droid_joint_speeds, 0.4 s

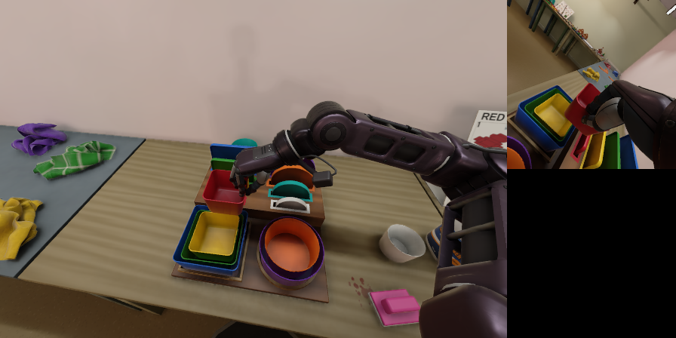R joints 87 53 -74 127 108 -51 -13, 373 -17 215, 2 26 -97, 8 96 26, 0, tips 13 31 104, 18 42 106, 4 42 105, -11 40 102, -24 40 92. Torso joints 575. Base. Head -6 45. Camera 132 -11 519, 70 -7 -71, -11 -99 0

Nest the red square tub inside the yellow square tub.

[-0.16, -0.20, -0.28, 0.22, -0.55, 0.26, 0.27, 1.00, 0.000, 0.000, 0.000, 0.000, 0.000, 0.000, 0.000, 0.000, 0.000, 0.000, 0.000, 0.000, 0.000, 0.000, 0.000, 0.005, 0.000, 0.000, 0.000, 0.00, 0.00]
